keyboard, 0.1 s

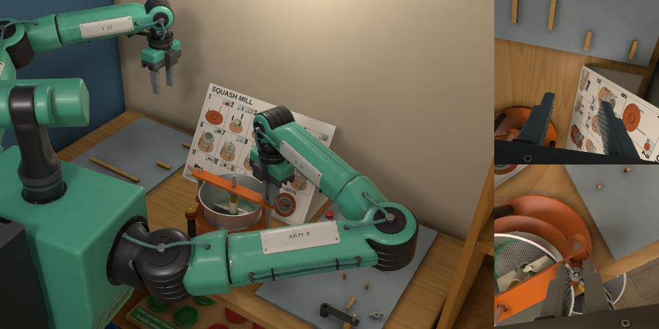R 80 895 1107, 1 100 1, 60 0 -80, 14. L -209 785 1453, 0 100 1, 54 -1 84, 47. Base. Camera 1108, 2 58 81, 100 -3 0

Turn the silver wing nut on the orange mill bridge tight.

R> z29
